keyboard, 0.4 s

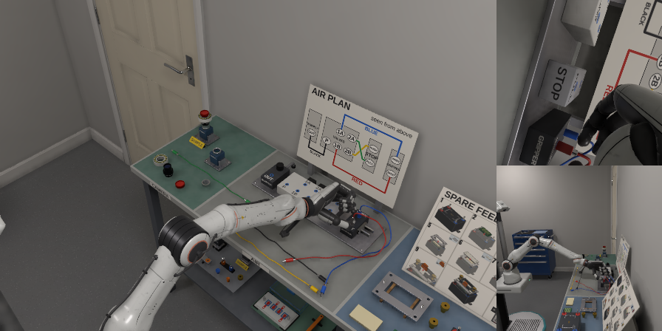R 344 1231 1122, 90 38 -22, 24 1 97, 11, tips 24 43 155, 25 90 157, 9 62 105, -14 57 94, -30 56 83. Base. Camera 1307, -1 66 75, 100 1 0

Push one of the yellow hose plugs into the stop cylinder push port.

> a30 r23 w7 x1 little 0 0 1
